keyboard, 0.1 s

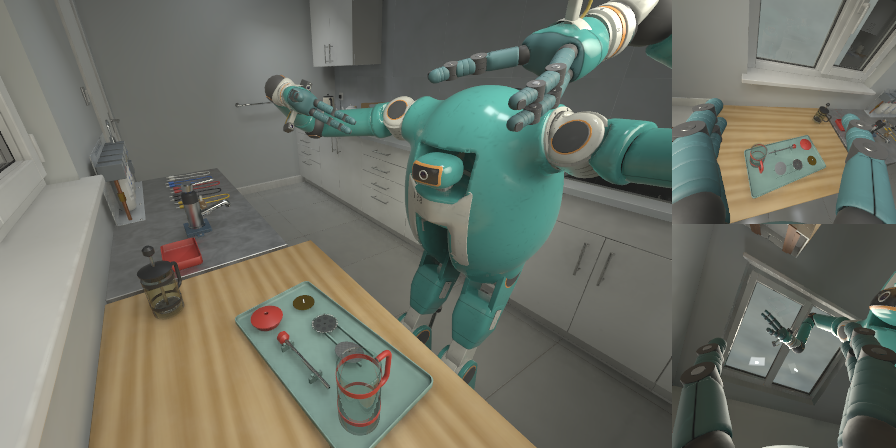R -27 85 707, 55 16 -82, 68 48 55, 126, tips 0 -75 146, 12 74 147, -12 74 147. L 160 29 389, -92 32 -22, -29 -20 94, 126, tips 0 75 145, 12 -74 147, -12 -74 147. Base. Camera 546, -2 45 89, 100 4 0

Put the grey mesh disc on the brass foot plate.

R> a15 f10 w4 i4 e2 j5
